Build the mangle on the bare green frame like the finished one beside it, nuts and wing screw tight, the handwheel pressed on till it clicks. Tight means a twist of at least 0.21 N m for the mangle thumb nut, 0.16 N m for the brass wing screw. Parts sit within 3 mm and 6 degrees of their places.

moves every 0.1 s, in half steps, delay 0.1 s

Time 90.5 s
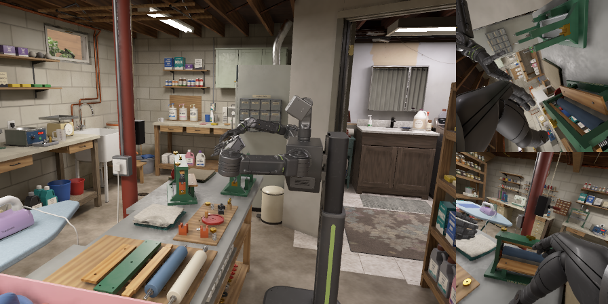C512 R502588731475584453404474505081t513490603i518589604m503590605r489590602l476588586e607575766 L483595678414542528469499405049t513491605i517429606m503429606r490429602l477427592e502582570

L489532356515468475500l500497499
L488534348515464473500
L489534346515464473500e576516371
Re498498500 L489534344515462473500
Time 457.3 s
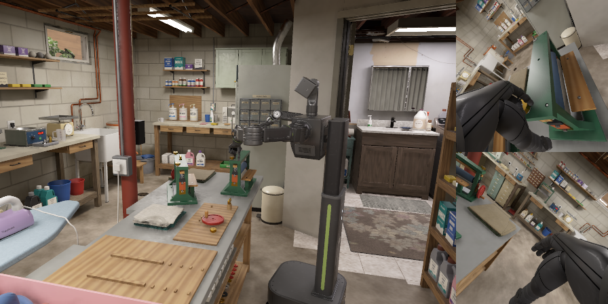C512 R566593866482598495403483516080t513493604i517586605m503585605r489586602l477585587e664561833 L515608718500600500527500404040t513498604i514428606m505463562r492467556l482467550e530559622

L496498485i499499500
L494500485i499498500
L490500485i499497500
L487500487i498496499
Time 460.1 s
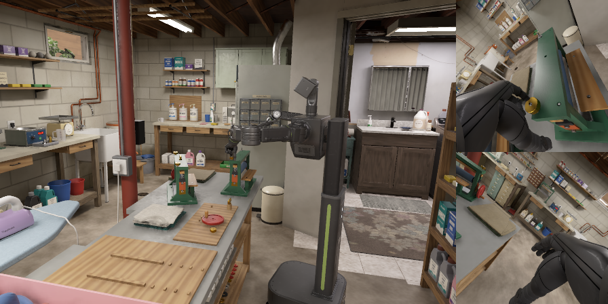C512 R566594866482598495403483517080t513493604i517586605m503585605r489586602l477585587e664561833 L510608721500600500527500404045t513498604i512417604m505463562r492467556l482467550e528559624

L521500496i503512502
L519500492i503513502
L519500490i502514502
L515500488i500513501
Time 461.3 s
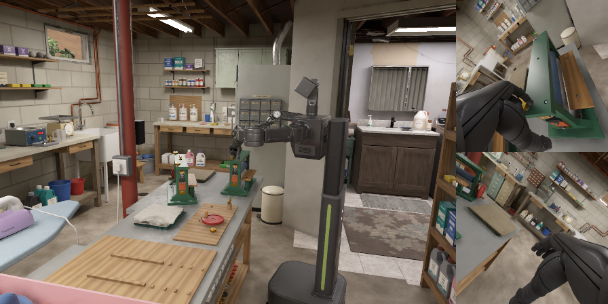C512 R566593866482598495403483516080t513493604i517586605m503585605r489586602l477585587e664561833 L515608717500600500526500404041t513498604i514426606m505463562r492467556l482467550e531560620

L485498486i497495499
L483498488
L479498490
L500500498
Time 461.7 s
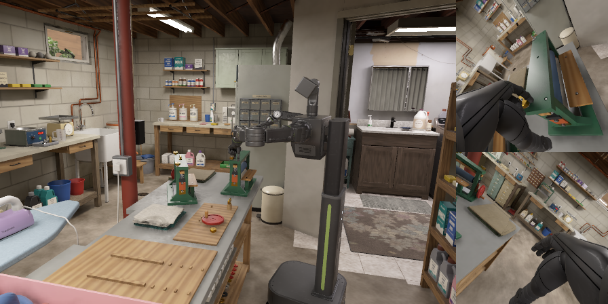C512 R567593866481598495403482516080t513493604i517586605m503585605r489586602l477585587e664561833 L514608716501600499525499403043t513498604i517422605m505463562r492467556l482467550e532560619

Li493499499
Li492499499
hold
L498498498i493500500
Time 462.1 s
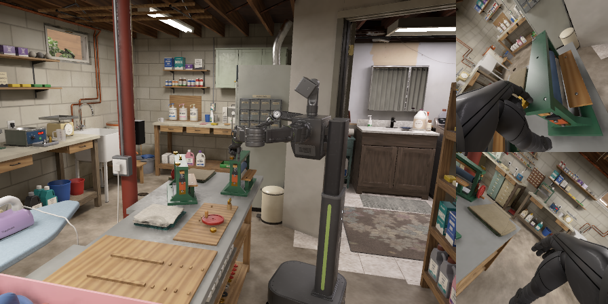C512 R566593866482598495403483516080t513493604i517586605m503585605r489586602l477585587e663561833 L514609716501600500525500403043t513498604i515422605m505463562r492467556l482467550e532560619

L496498496500498500500i493500499
L496486496t500494500i497507500
L494468495t500489500i499512500
L489460507502496502500t500496500i499504500
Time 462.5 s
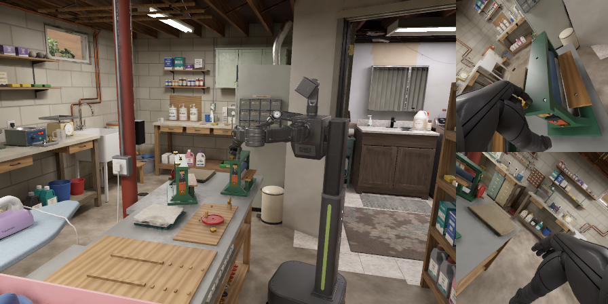C512 R566594866482598495403483517080t513493604i517586605m503585605r489586602l477585587e663562833 L514608716501600499525499403038t513495604i512426605m505463562r492467556l482467550e532560619

L483472528t500492500i501507500m500500498r500500498l500500498
L474484552t500487499i501511499m500500497r500500497
L465494563t500498500i500504500m500500501r499500500l500500501
L470504557t500499500i500503500r500500501l500500501
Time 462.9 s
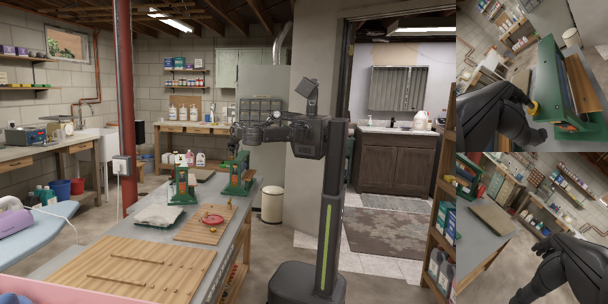C512 R566593865482598496403483516080t513493604i517586605m503585605r489586602l477585587e664561833 L511603721500600500527500404020t513483604i513438605m506463560r492467553l482467548e529559623

L480516536t500504500i500496500
L492524515t500502500i500498500r500500501
L500528502
L502522496
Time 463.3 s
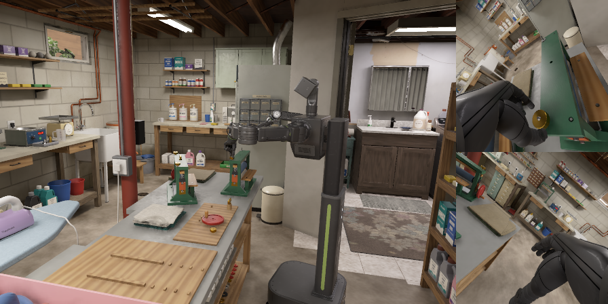C512 R566594866482598495403483516080t513493604i517586605m503585605r489586602l477585587e664561833 L508605727500600500527500404024t513486604i513435605m505463563r492467555l482467550e525559630

hold
L500506498
hold
hold
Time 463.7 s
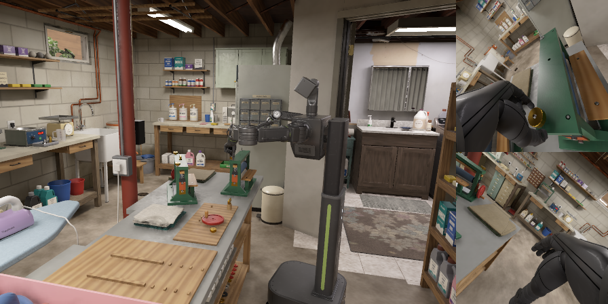C512 R566593866482598495403483516080t513493604i517586605m503585605r489586602l477585587e664561833 L508608727500600500527500404025t513487604i513435605m505463563r492467555l482467550e525560630

hold
Lt500497500i500503500
Lt500495500i500505500
hold
Lt500496500i500505500
Lt500496500i500505500
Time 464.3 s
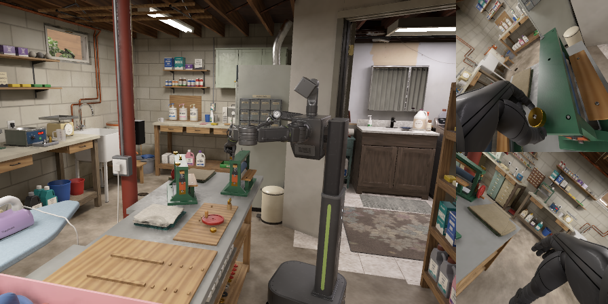C512 R566593866482598495403483516080t513493604i517586605m503585605r489586602l477585587e664561833 L508608727500600500527500404020t513483604i513439605m505463563r492467555l482467550e524560630

Li500505500
Lt500497500i499500500
Lt499500500i500502500
Lt501487497i502515496m500500498r500499499
Lt503474491i505528489m500500497r500500498l500500498
L502500498500502500500t504466485i506535482r500500497
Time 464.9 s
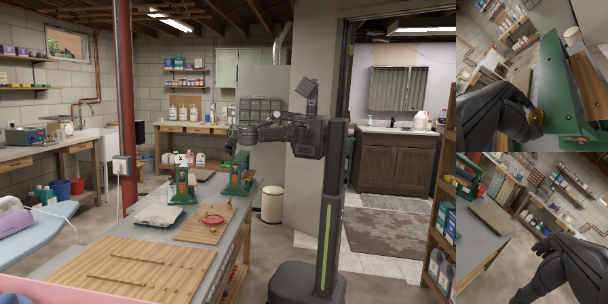C512 R566593866482598495403483516080t513493604i517586605m503585605r489586602l477585587e664561833 L508608727500600500527500404014t513479604i513442606m506463562r492467555l482467550e524560630

L502498496500514500500m500500497
L502498496500528500500t504466484i507534482r500500498l501500498
Re496502502 L502498498500540500500m500500497r500500498e495498508
L502498498500546500500r500500498l501499498
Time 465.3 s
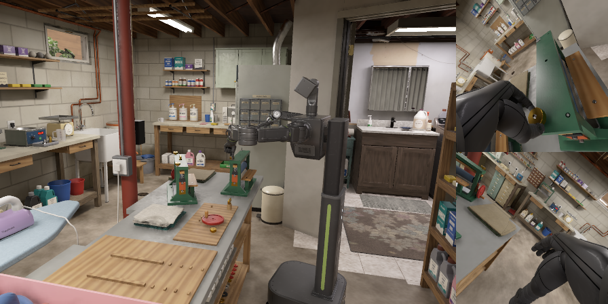C512 R566593866482598495403483516080t513493604i517586605m503585605r489586602l477585587e664561833 L508609727500600500518500402012t513477604i513444605m506463558r492467552l482467547e524561630

L502498498500546500500
L502498498500546500500m500500498r500500498l500500498
L502498498502548500500
L502498498502548500500
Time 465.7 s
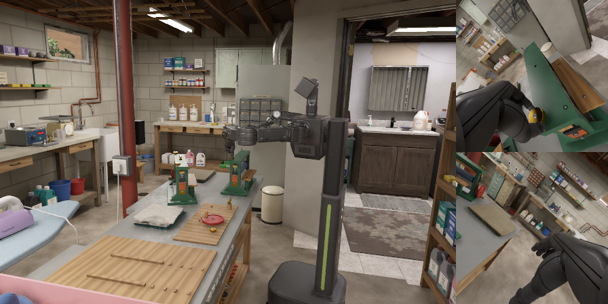C512 R566593866482598495403483516080t513493604i517586605m503585605r489586602l477585587e664562833 L507608727500600500493500400011t515477604i512444605m506463556r492467550l482466545e524561632

L504498498500548500500t501467484m500500498r500499498l500499499
L504498498500548500500
L504498498500548500500
L504498496500546500500e487500531
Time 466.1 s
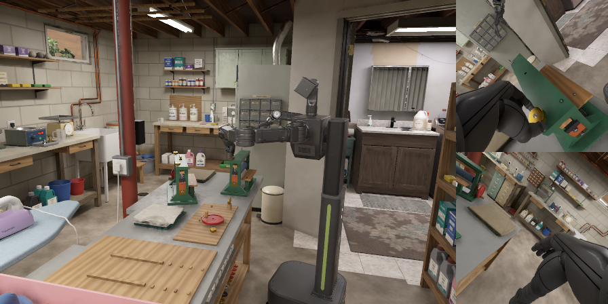C512 R566593866482598495403483516080t513493604i517586605m503585605r489586602l477585587e664562833 L507608727500600500467500406011t516477604i512444605m506463554r492466548l482466544e522563635

L504498496500546500500t499467485i507535482m500499499r499499499l500499499
L504498496500546500500
L504498496500538500500
L504498496500530500500
